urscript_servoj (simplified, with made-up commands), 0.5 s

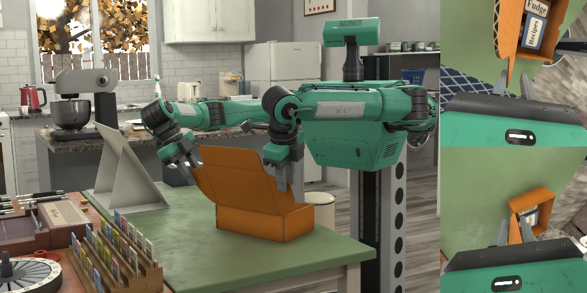R joints 91 10 -79 36 110 -103 -59, 748 -78 146, -31 37 -88, -95 -6 31, 27. L joints 100 23 -97 46 116 -105 -59, 733 227 169, -30 -19 -94, -95 -7 31, 27. Torso joints 521. Base. Camera 1753 1032 457, -70 -70 -15, -70 71 -4
right: servoj([1.5816, 0.1680, -1.3717, 0.6299, 1.9120, -1.7979, -1.0266])
right: rq_move(193)
left: servoj([1.7368, 0.4082, -1.6892, 0.8084, 2.0199, -1.8329, -1.0265])
left: rq_move(192)
set_torso([0.521])
set_base([0.000, 0.000, 0.0000])

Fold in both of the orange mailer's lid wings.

right: servoj([1.5824, 0.1648, -1.3721, 0.6236, 1.9114, -1.8015, -1.0287])
right: rq_move(207)
left: servoj([1.7373, 0.4098, -1.6890, 0.8127, 2.0164, -1.8302, -1.0245])
left: rq_move(213)
set_base([0.000, 0.000, -0.0002])
